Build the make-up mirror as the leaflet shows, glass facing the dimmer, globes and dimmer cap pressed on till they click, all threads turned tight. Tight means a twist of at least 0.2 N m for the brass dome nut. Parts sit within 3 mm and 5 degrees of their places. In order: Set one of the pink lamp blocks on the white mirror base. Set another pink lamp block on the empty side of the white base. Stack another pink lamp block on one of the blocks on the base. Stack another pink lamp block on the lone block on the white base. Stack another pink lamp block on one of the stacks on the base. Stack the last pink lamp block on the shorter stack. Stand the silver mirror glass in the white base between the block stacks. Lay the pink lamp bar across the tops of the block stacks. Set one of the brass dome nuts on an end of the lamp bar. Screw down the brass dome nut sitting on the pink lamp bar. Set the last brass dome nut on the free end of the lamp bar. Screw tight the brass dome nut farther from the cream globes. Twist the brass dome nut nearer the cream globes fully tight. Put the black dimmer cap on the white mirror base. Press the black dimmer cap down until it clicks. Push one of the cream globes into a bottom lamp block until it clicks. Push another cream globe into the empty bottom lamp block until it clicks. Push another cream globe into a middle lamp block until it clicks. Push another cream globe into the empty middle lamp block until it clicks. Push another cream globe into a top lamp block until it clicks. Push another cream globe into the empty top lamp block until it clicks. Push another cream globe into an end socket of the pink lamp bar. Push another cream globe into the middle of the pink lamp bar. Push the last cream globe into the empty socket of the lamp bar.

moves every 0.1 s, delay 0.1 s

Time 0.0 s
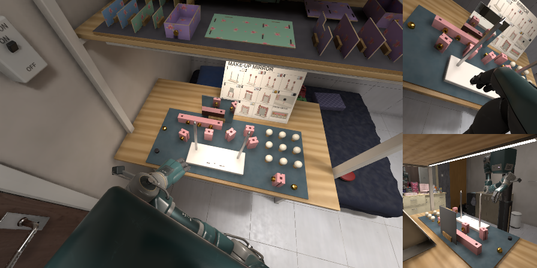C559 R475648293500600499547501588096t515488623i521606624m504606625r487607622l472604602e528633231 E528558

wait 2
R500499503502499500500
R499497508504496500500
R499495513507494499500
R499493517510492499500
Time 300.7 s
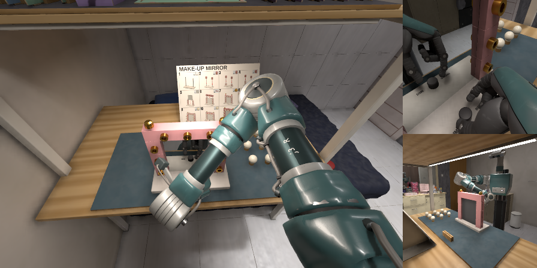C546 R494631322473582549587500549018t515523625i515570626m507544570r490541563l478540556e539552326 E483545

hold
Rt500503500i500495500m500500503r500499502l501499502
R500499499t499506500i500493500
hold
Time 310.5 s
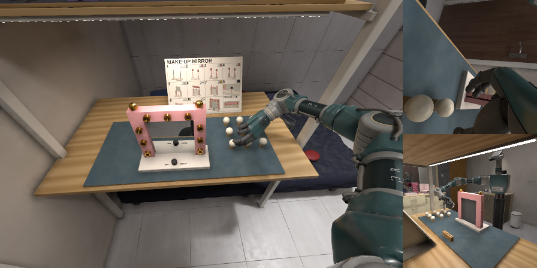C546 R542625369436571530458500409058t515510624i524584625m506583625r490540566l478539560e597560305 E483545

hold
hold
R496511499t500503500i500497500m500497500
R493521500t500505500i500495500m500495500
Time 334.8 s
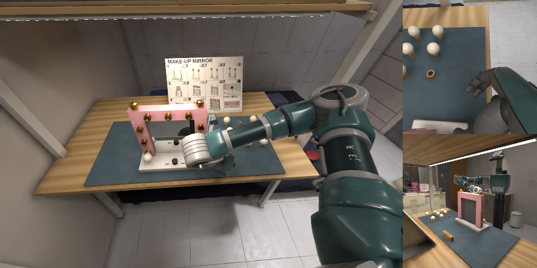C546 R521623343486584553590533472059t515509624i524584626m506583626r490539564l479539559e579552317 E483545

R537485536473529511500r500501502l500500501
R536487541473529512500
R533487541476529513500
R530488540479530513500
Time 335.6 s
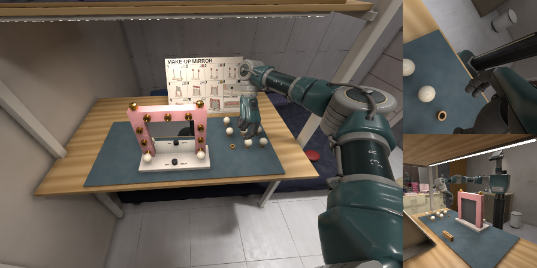C546 R547612371469595511517516403059t515510624i524584626m506583626r490540566l478539560e582554315 E483545

R521483512498536520500
R516485510501535519500
R510488511504536518500
R503492514506537516500
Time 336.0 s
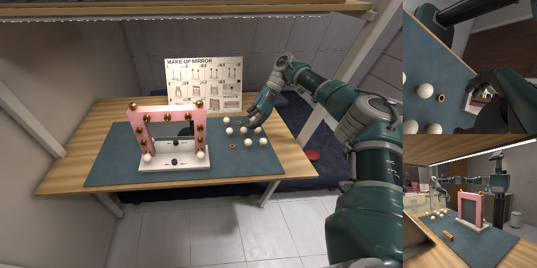C546 R553606378455584531462513408059t515510624i524584626m506583626r490540566l478539560e593557308 E483545

R493500522506537514500
R482509531506537513500
R471520539504535511500
R466528543503531509500
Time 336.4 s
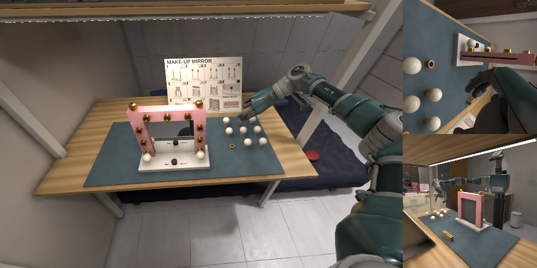C546 R549607390462574556423508437059t515510624i524584626m506583626r490540566l478539560e600560302 E483545

R466532540501524506500
R471533532501517504500
R480528520501510503500
R488522510501505501500
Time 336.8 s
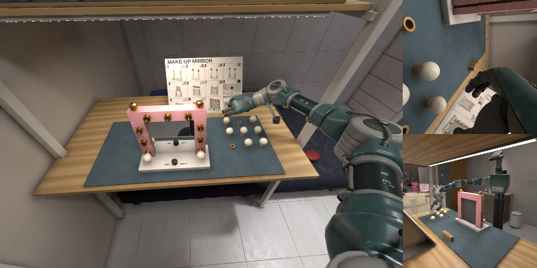C546 R538621406476571567406500466059t515510624i524584626m506583626r490540566l478539560e592568308 E483545

R494513503
hold
R498501498500500500500
hold
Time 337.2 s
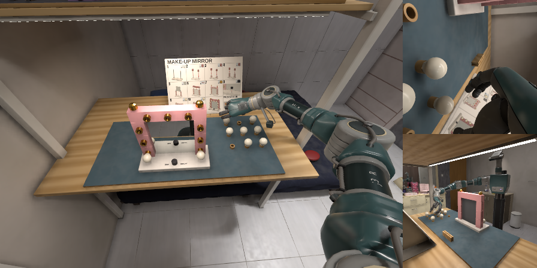C546 R536624407477570567405500467059t515510624i524584626m506583626r490540566l478539560e590570309 E483545

hold
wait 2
R497510500t500503500i500498500m500497500
R496521502t500505500i500495500m500495500
R496525504t500505500m500495500
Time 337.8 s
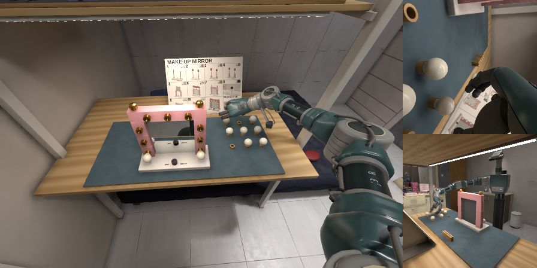C546 R536626408477570567405500467058t515510624i524584626m506583626r490540566l478539560e589571309 E483545

R497520504t500505500i500495500m500494500
R498513502t500504500i500495500m500494500
R499507500t500504500i500495500m500494500
Rt500504500i500494500m500494500
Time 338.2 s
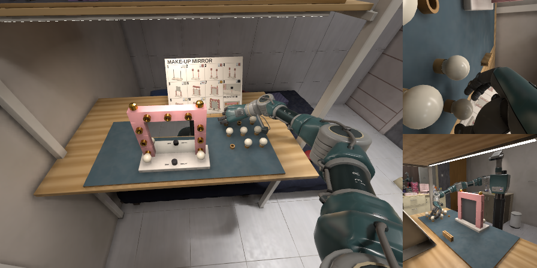C546 R535636410477571567405500467044t515516624i524577626m506575626r490540566l478539560e584576311 E483545

Rt500504500i500494500m500494500
Rt500504500i500494500m500494500
Rt500504500i500494500m500494500
R499499499t500504500i500494500m500494500
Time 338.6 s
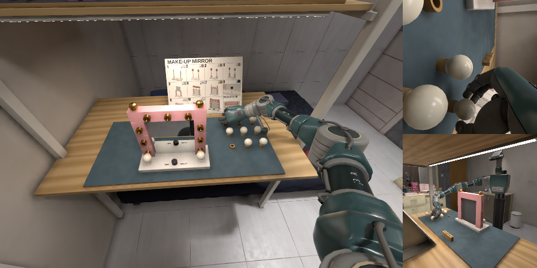C546 R535636410477570567405500467034t515520624i524570626m506569626r490540566l478539560e584576311 E483545

Rt500504500i500494500m500494500
Rt500501500i500498500m500498499
Rt500506499i499497499m500497498r500500499l500500499
Rt501511497i499496498m500495497r500500497l501500497
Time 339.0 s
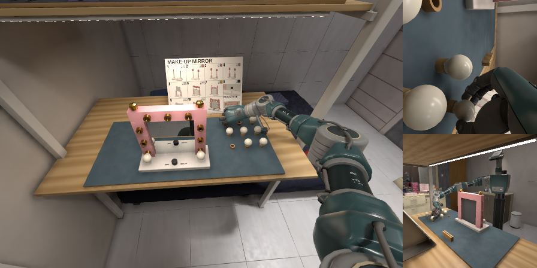C546 R535636410477570567405500467028t515521625i524565626m506564626r490540566l478539560e583576312 E483545

R500498498t501515497i499494498m500493497
R499494498r500500497
R499487498501499499500i499493498r500500497l501501497
R499479497
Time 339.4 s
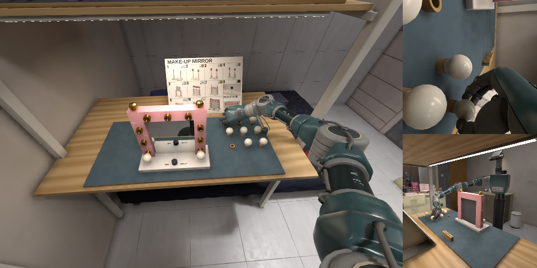C546 R535635410477570567405500467027t516523624i524565625m507564625r490540563l479539557e584575311 E483545

R498473493502498498500r500500497
R494474481504495495500r500500497l500500498
R489477469507491492500e526480484
R487483459510488489500r500501497l500500498e528481481
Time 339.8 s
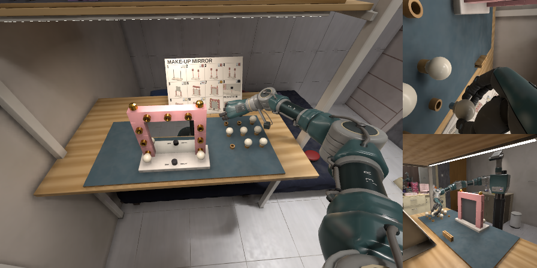C546 R534626407477569569407505464026t515523624i524565625m507564625r490540560l479540554e590570309 E483545

R485487453511486487500e526483480
R484491449512484486500e524485479
R484492446512483486500r499501499l500501499
R485492445512484485500
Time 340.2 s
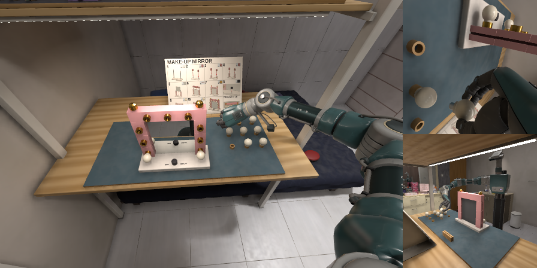C546 R528620389475562574418528449026t515523624i524565625m507564625r490541557l479540552e601562301 E483545

R485491445512484485500
R484491446513484485500t500514497r500502499l500501499
R483492447513484485500
R479492448513483484500
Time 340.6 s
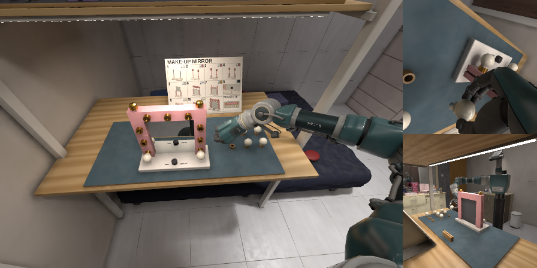C546 R522616366469553579440553440026t515523624i524565625m507564625r490542556l478541551e609558292 E483545

R474492451514482483500
R467494457515482482500
R460497463516481482500e477496529
R454499471516481482500e464493540
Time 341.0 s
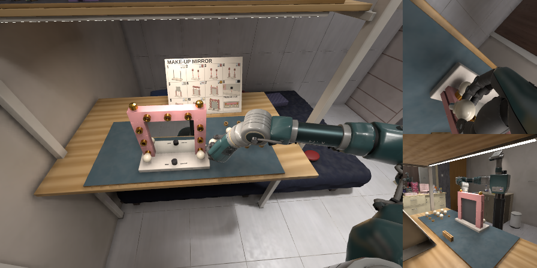C546 R512613346461545580471577443026t515523624i524565625m507564625r490543556l478542551e608557293 E483545

R450501478515481482500
R448502485514482483500
R446502488514483484500
R446503491514483485500e433494536
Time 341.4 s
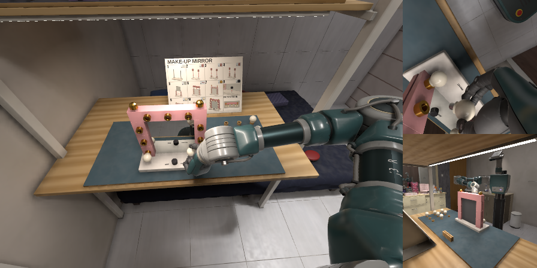C546 R491613336450539577507591458026t515523624i524565625m507564625r490543556l478542551e589555312 E483545

R446503493514483485500
R446503495513484485500
R446504497512484486500e434494514
R451502502511485487500
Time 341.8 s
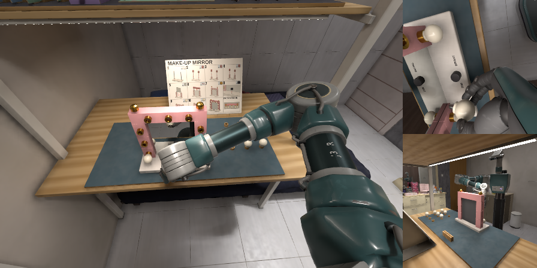C546 R466616333439536570537592485026t515523624i524565625m507564625r490543556l478542551e553553325 E483545

R459501506510488489500
R473500509507492493500
R485500510503496497500
R494499507501498499500
